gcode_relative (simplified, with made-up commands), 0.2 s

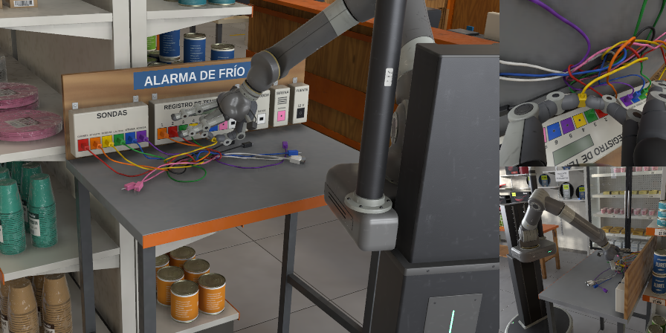R 624 355 57, 26 50 -82, -34 85 41, 8, tips 0 -18 158, 30 119 162, 0 14 158, -30 126 155. Camera -1175 636 687, 91 -20 -36, -20 -98 4

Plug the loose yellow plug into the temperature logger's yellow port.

G91 G1 X18.9 Y6.3 Z-1.1 A0.7 B-1.4 C0.1 S0.0
